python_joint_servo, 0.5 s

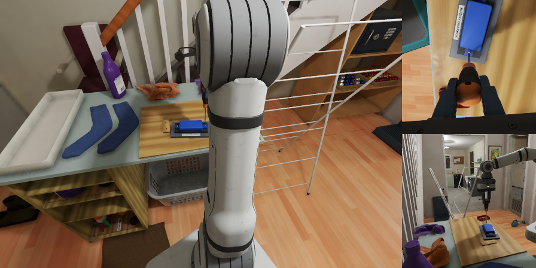R joints 28 11 94 -1 75 76, 485 -226 202, -2 -1 -100, 97 -23 -1, 27. Torso joints 323. Camera -7 106 567, 60 -38 -70, -53 -85 0
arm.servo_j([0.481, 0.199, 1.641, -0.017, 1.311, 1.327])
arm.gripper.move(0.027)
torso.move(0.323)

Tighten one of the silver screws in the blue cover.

arm.servo_j([0.485, 0.205, 1.633, -0.011, 1.316, 0.260])
arm.gripper.move(0.018)
